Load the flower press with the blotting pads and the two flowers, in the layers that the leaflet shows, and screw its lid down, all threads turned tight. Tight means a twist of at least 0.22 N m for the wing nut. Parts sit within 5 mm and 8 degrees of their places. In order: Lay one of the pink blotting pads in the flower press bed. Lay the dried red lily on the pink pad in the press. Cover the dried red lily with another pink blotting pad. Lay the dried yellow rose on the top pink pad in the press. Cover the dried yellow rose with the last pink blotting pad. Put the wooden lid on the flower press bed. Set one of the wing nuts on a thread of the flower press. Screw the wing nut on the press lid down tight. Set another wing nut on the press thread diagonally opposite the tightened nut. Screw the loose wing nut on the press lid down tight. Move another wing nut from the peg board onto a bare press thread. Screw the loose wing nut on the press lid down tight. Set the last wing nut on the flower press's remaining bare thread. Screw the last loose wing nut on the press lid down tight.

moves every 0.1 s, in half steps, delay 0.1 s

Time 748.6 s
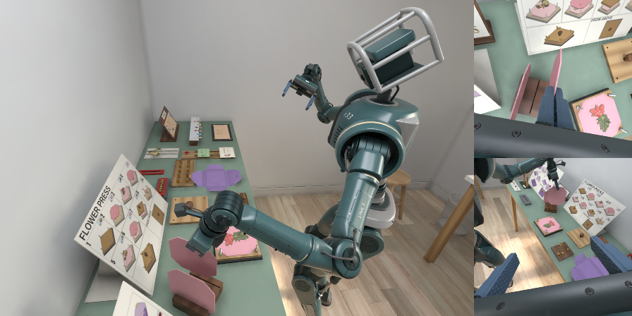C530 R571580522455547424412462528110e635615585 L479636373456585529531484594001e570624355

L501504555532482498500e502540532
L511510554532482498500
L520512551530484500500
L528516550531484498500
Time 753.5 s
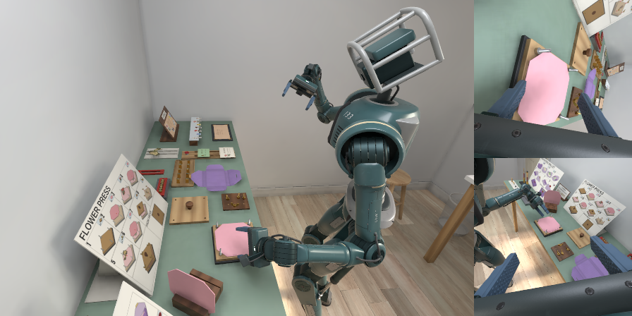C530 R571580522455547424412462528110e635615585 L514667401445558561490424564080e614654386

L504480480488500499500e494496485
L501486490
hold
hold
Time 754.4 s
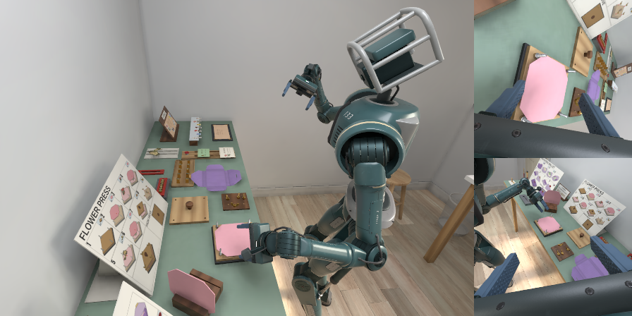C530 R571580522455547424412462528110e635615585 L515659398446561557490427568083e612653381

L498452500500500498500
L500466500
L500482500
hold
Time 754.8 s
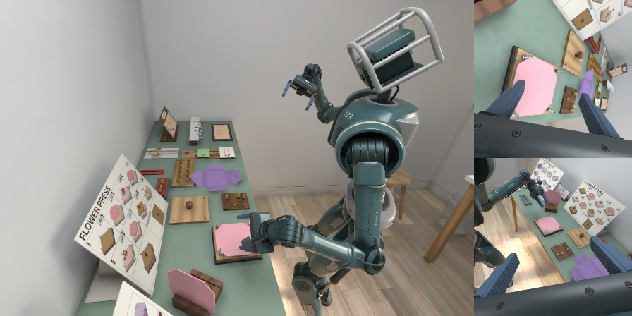C530 R571580522455547424412462528110e635615585 L514649398446562557489427568083e609651378

hold
hold
B502499499
B506497496
B513494491
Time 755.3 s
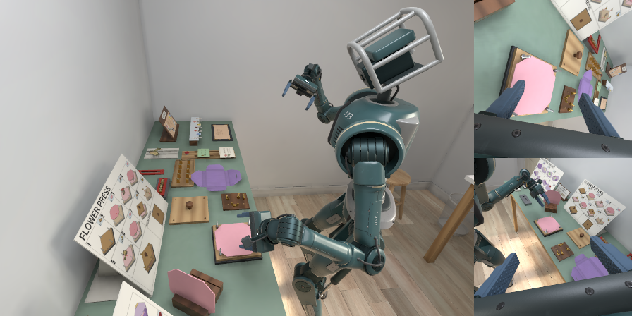C530 R571580523455547424412461528110e634615586 L514649399447562558489427568083e608651379

B520491485
B526489481
B532486477
B538483473
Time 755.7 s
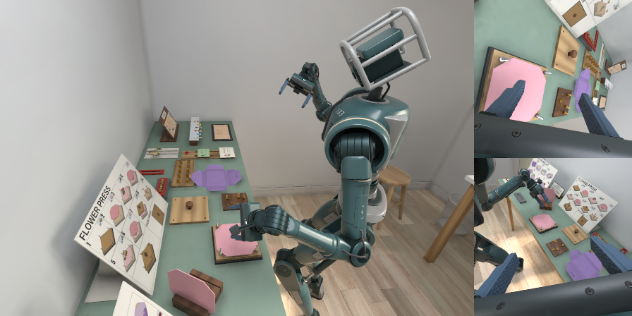C530 R567580534451547426414461532110e633615595 L504649413449562560492427568083e595651390

B543480468
B547478465
B551476463
B555474460
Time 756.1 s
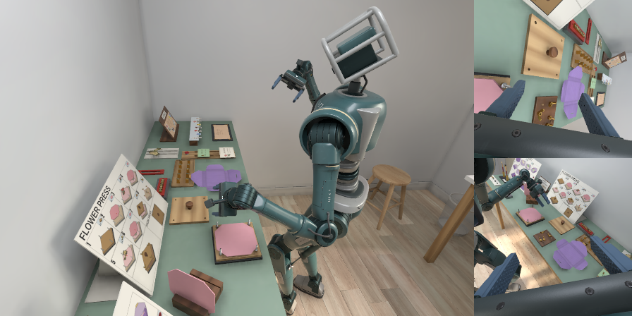C530 R561580557444547432417461541110e633615612 L486649443456562565499427569083e573651412

B557472457
B560471455
B562470454
B563469454
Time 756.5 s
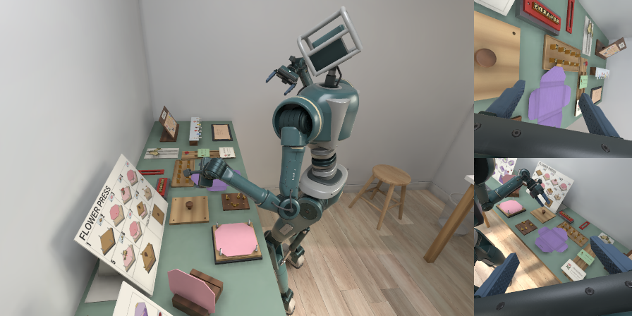C530 R556580588436547440424461552110e635615634 L466649485465562570509427568083e548651444

B563469453
B563470454
B562471455
B560471456
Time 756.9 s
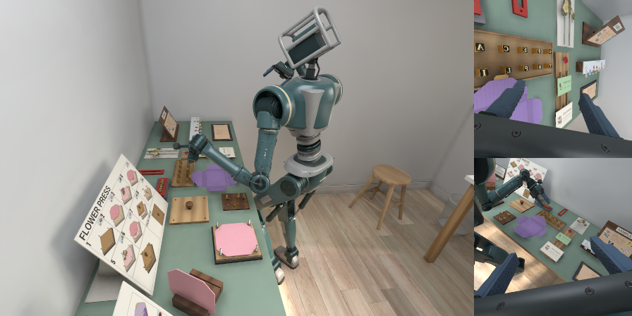C530 R555580623428547450432462562110e640615656 L452649534475562575518427566083e527651481

B557472457
B555474459
B551476462
B547478465
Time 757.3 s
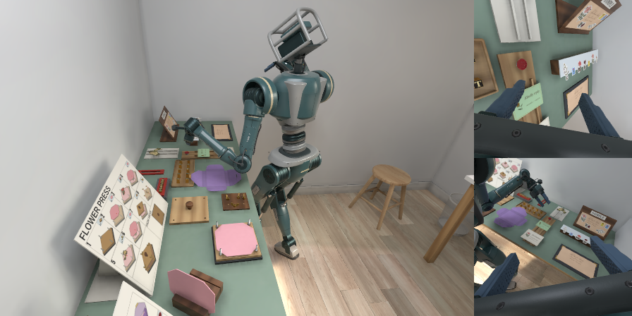C530 R559580654422547459440462571110e648615675 L445649579485562577527427563083e513651515

B542480469
B537483473
B532485477
B526488481
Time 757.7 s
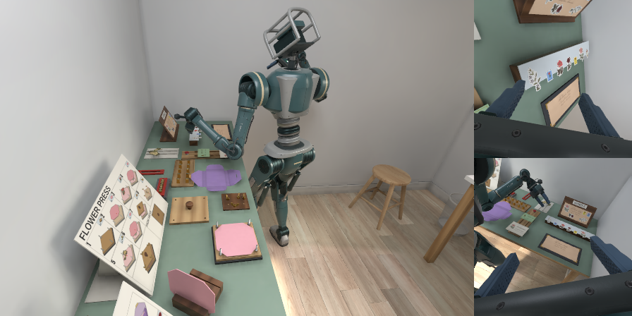C530 R565580675418547467447462576110e654615687 L444649611493562578533427561083e506651540

B520491485
B513495490
B507498495
hold
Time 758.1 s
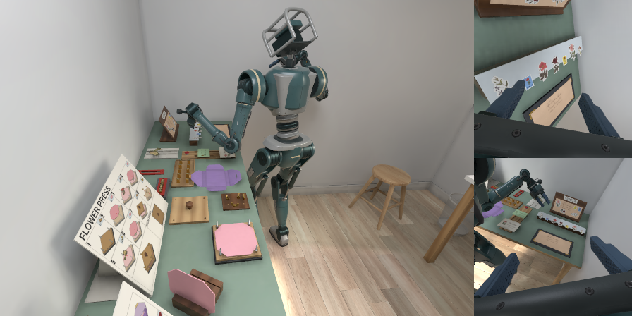C530 R568580684417547470450462578110e657615692 L445649625496562578535427559083e504651549

hold
hold
hold
L498498498
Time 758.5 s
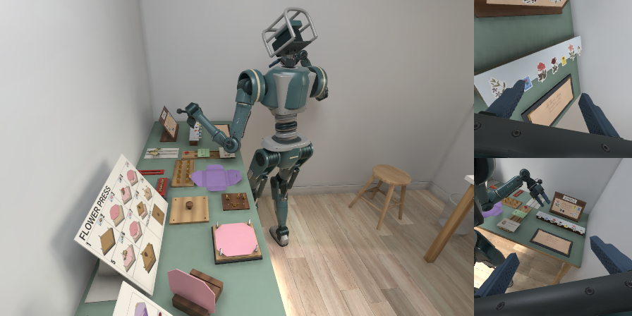C530 R567580684417547470450462578110e657615692 L444649625496562578535427559083e504651549

L484492480499494494500
L469484460498490488500
L453478444496484481500
L440474432495478477500
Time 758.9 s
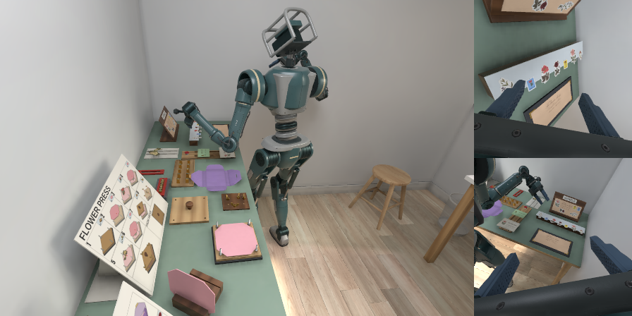C530 R568580684417547470450462578110e657615692 L438646618495564577524426563083e499649547

L434474433493476475500
L435478441493476473500
L438484450493476475500
L441490456491474477500e455460474
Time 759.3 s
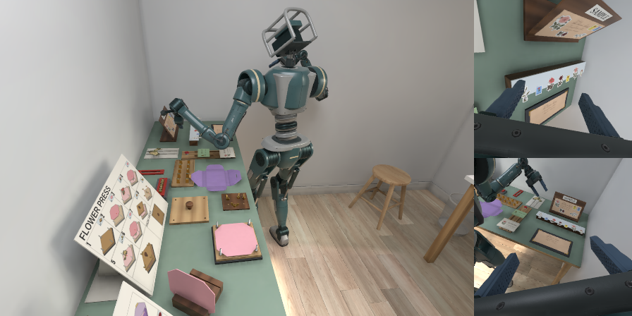C530 R567580684417547470450462578110e657615692 L424642604495568573497427568083e487642544

L444494465489474476500e457458474
L445498471489474476500
L449504475489474476500
L452506478489472478500
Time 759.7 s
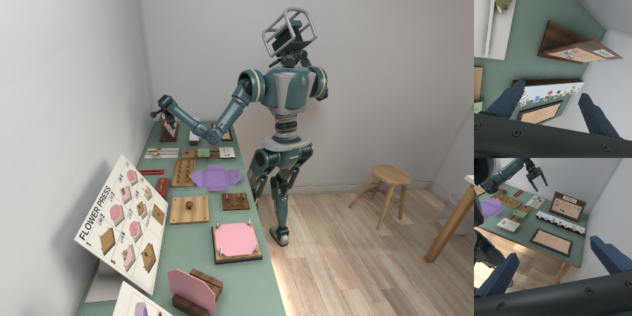C530 R568580684417547470450462578110e657615692 L413641598495574567473435571083e480636540

L454508480488472480500
L456508484488472480500
L459510487488472480500
L461512487486472480500
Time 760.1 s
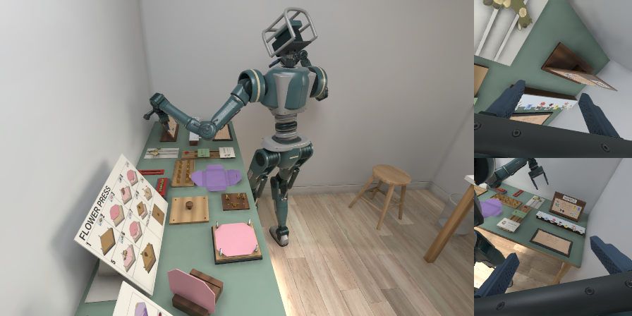C530 R567580684417547470450462578110e657615692 L403643594494581559449447568083e472629541

L465516490486472482500
L467516492486472482500
L471518490486470484500
L473518491486470486500
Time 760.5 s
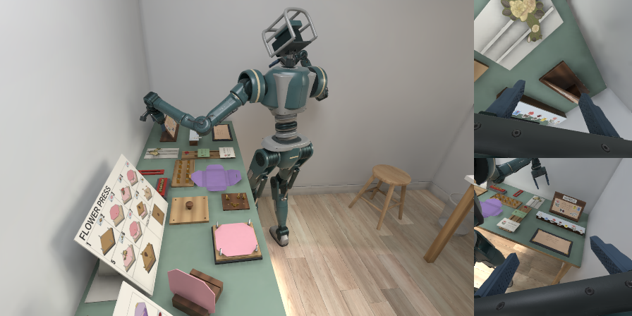C530 R567580684417547470450462578110e657615692 L394647591495588547426465557083e465622543

L477522491484470486500
L479524491484470486500
L481526490484470486500
L483528488483470488500
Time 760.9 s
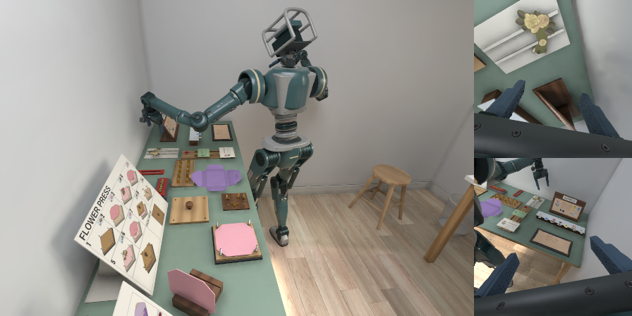C530 R567580684417547470450462578110e657615692 L390652590496593536413479544083e461619545

L486530486483470490500
L488530486483470490500e490496517
L492534485483470490500
L496538485483470492500
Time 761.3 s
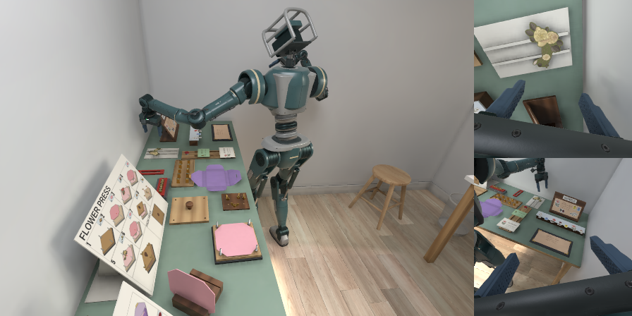C530 R567580684417547470450462578110e657615692 L387660586498598521403493521083e458616549

L498540484483468494500
L501540480483468494500
L502540480482472496500
L502536482482474496500
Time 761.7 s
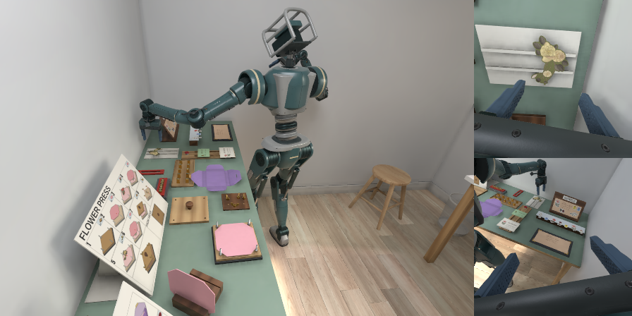C530 R567580684417547470450462578110e657615692 L386668582499600508400499499083e457617551

L504530484486480496500
L503520490492486499500
L501510494
L500502498498498500500
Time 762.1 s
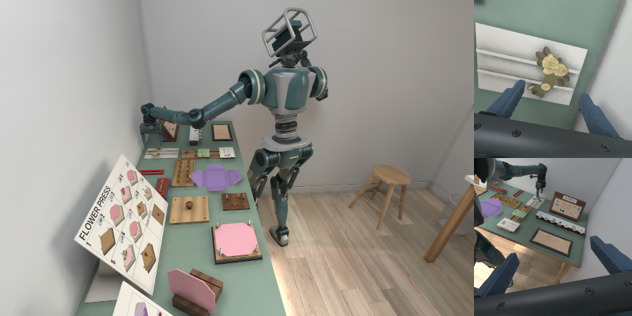C530 R567580684417547470450462578110e657615692 L387673580500600500401500487083e457618552

L500500500
hold
L500502500
L499514496
L499530494
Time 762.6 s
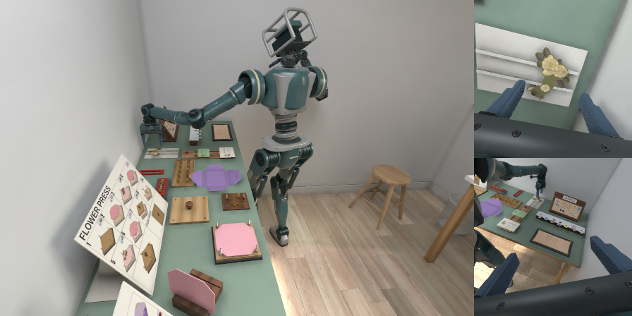C530 R568580684417547470450462578110e657615692 L387674580500600500401500487083e457618553

L499532494
L499526494
L499516496
hold
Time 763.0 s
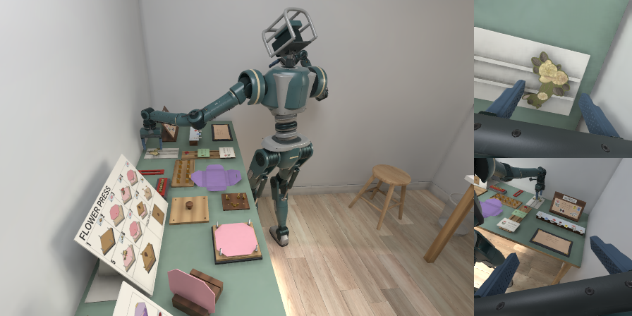C530 R567580684417547470450462578110e657615692 L387680578500600500401500487083e457619554

hold
hold
L500506498
L500514498
L500518500
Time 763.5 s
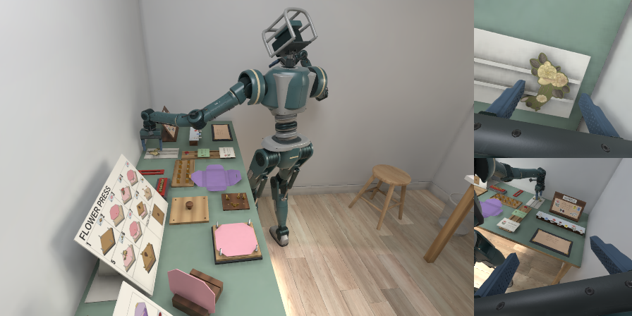C530 R568580684417547470450462578110e657615692 L386681578500600500401500487083e457620554

L500516502
hold
L500502500
L500500500500500500473
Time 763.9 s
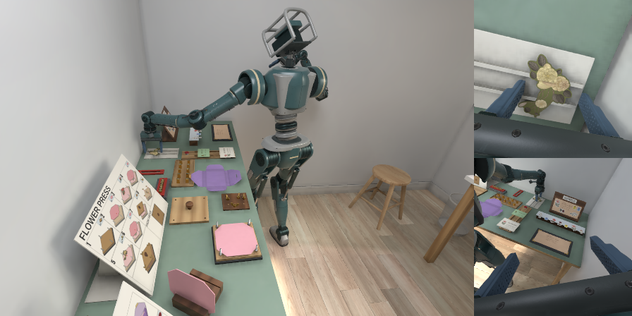C530 R567580684417547470450462578110e657615692 L386684578500600500401500487083e457620555

hold
hold
hold
hold
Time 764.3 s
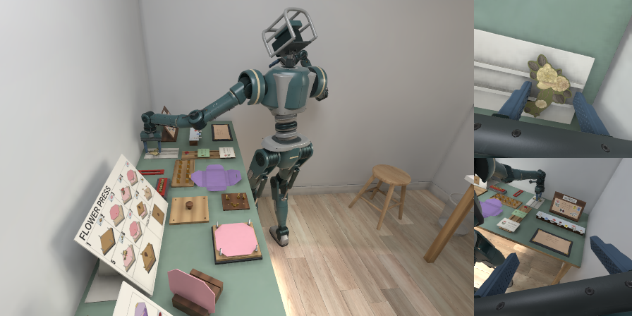C530 R567580684417547470450462578110e657615692 L387684578500600500401500487057e457620555

hold
hold
hold
L500500500500500500503
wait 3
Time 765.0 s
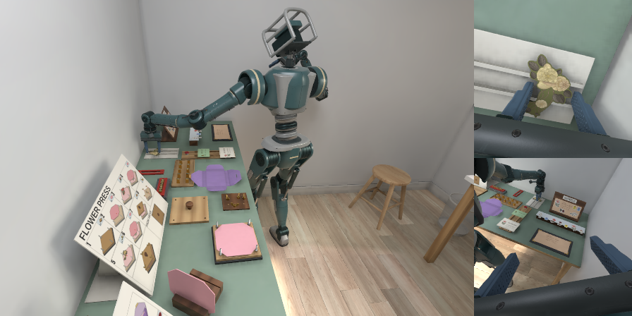C530 R567580684417547470450462578110e657615692 L387684578500600500401500487059e457620555

hold
hold
L500500500500500500496
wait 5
L500476500
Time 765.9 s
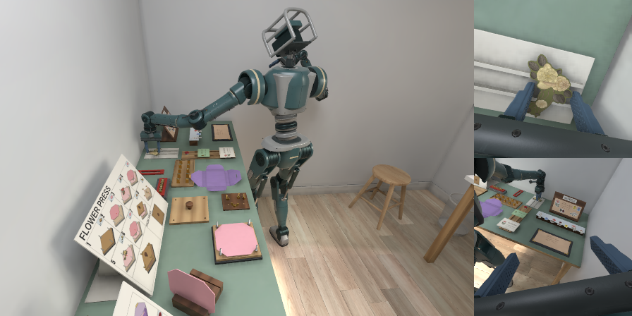C530 R567580684417547470450462578110e657615692 L387684578500600500401500487056e457620555

L504450500500502500500e502494486
L519444508500514500500e509496473
L540454519500524500500
L551464527500532500500
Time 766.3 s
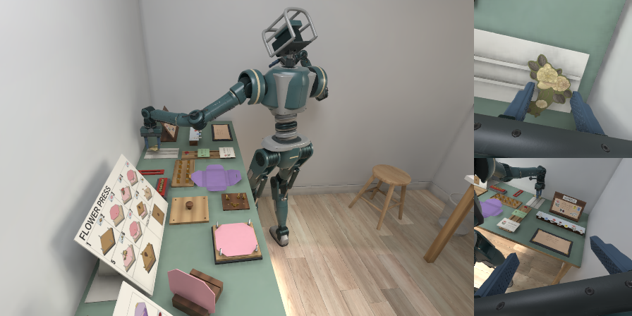C530 R567580684417547470450462578110e657615692 L388676579500600500400500491056e458619551

L557476529500536498500
L557482529500536498500
L555484531500536498500
L555486531500536498500
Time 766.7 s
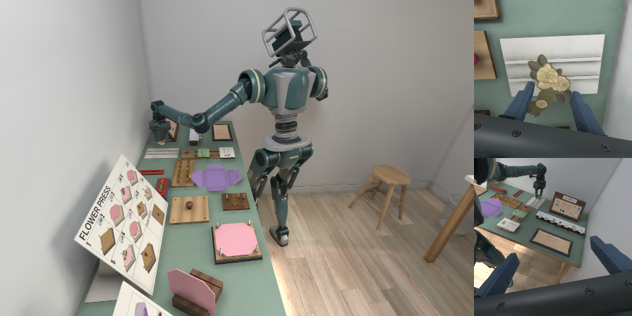C530 R567580684417547470450462578110e657615692 L402669586500600500402500521056e464621543

L553488531500536498500
L551490531500536498500
L548490532500536500500
L546490534502536500500e500486488
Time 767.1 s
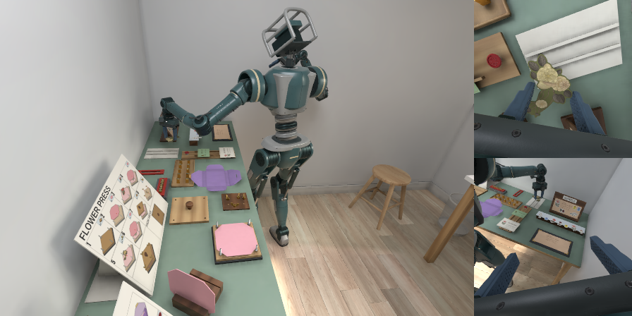C530 R567580684417547470450462578110e657615692 L414666593500600500412500547056e466621540

L544492534500536498500e494478487
L542492536500538498500
L542494536500538498500
L540494535500536500500
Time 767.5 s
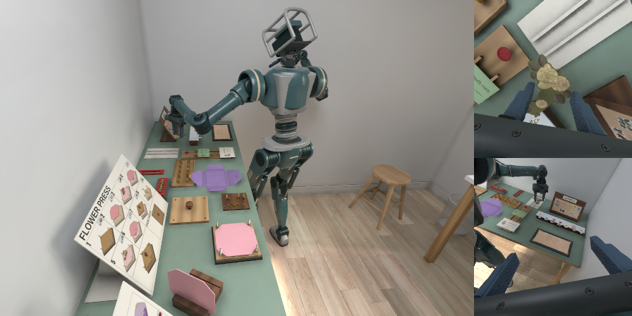C530 R567580684417547470450462578110e657615692 L424664600500600500429500570056e465618538

L538496537500534500500
L536496537500536500500
L534496536502536498500
L531496538502536498500
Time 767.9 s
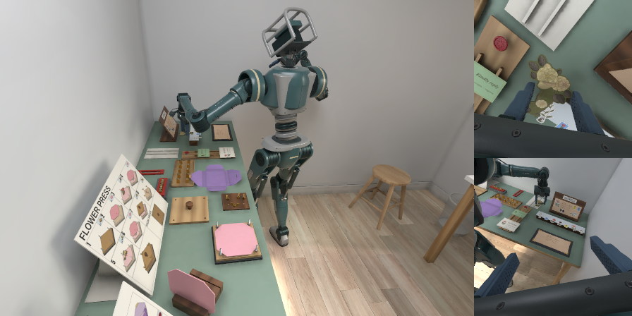C530 R567580684417547470450462578110e657615692 L433663608500600499451500587056e462616540

L529496538500536500500
L529498540500536500500
L527498540500536500500
L525500539500536498500
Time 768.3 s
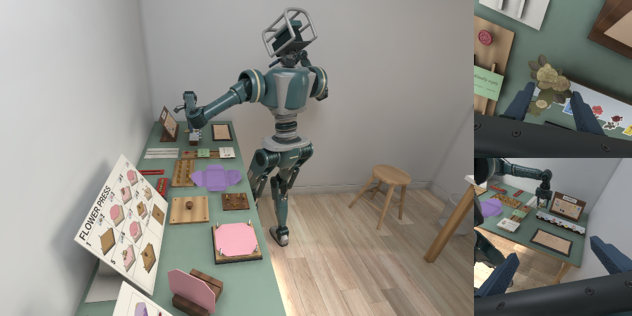C530 R567580684417547470450462578110e657615692 L439663617500600500477500597056e458613545

L523500541500536498500
L523502543500536500500
L521502543502536500500
L519504541502536498500
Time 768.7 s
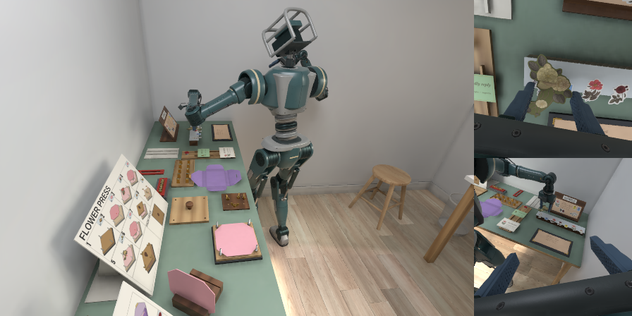C530 R567580684417547470450462578110e657615692 L445663626500600500505500600056e455615553

L519506543500536498500
L517506544500536500500
L515508544500536500500
L513510544500536500500
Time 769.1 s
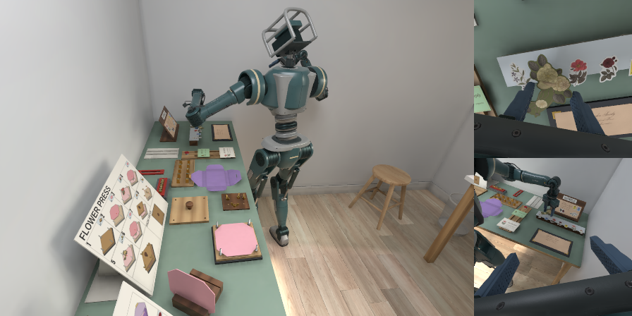C530 R567580684417547470450462578110e657615692 L449664636500600500533500594056e455619562

L510510546500536500500
L509510543500534500500
L507510539500530500500
L504508529500524500500
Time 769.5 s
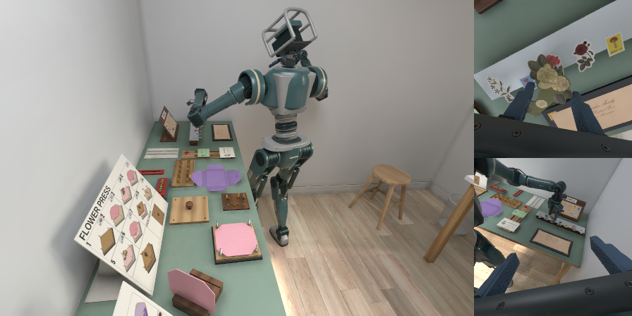C530 R567580684417547470450462578110e657615692 L451666645500600500557500582056e455623572

L501506520502516500500
L501504510502508500500
hold
hold
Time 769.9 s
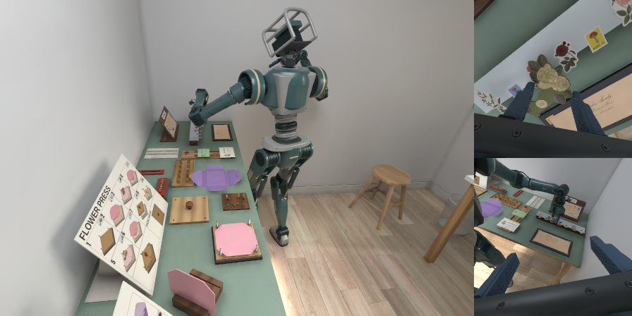C530 R567580684417547470450462578110e657615692 L451667649500600500565500576056e455623574

hold
L500500500 B499500501
B498501502
B496502504
B495503505
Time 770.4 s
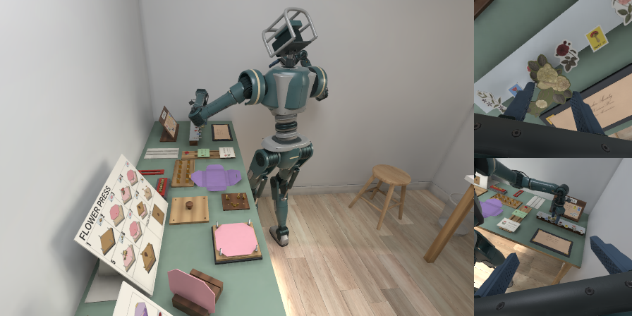C530 R567580684417547470450462578110e656615691 L451667648500600500565500576056e456623573

B494503506
B493503507
B492503508
B491504509
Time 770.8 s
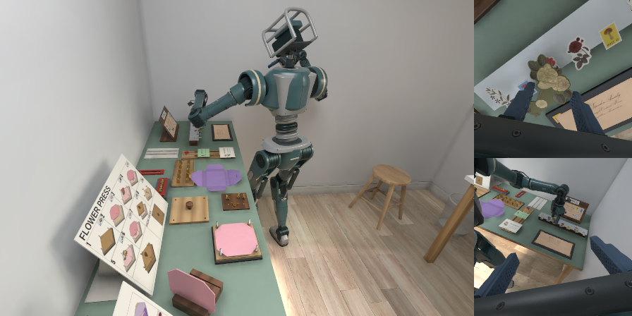C530 R565580680418547468449462577110e654615690 L450667642500600500563500577056e456623567

B491504510
B491504509
B491504509
B491504509
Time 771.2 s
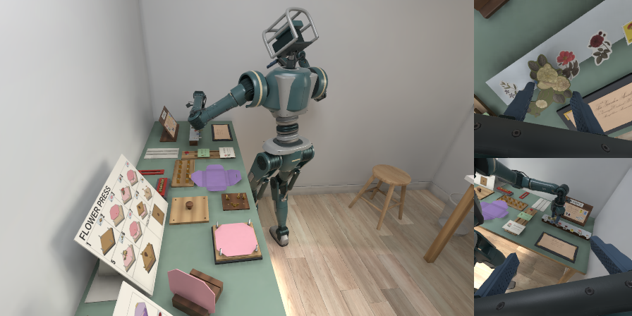C530 R563580675419547466446462575110e652615687 L449667634500600500561500579056e457623559

B492504508
B493504507
B494503507
B495502505
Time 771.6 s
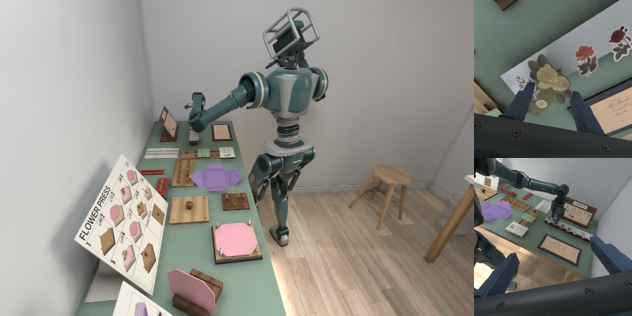C530 R561580671419547464445462574110e649615685 L448667627500600500559500581056e458623552

B497501504
B498501502
hold
B499501501
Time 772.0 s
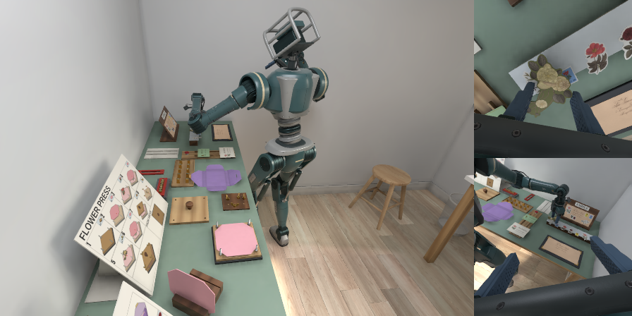C530 R561580669420547463444462573110e649615685 L448667624500600500558500581056e459623550

B498501503
B496501504
B495502505
B494503506
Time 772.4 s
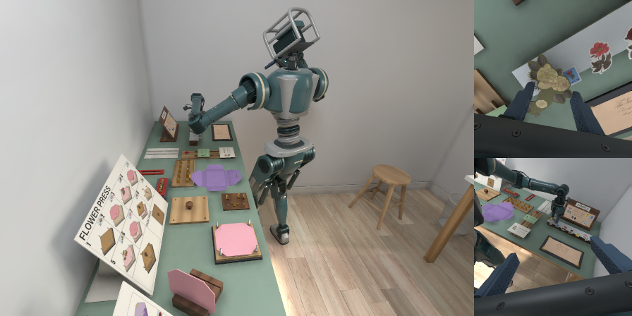C530 R560580668420547462443462573110e648615684 L448667622500600500558500582056e459623547

B493504507
B492504508
B491504509
B491504510
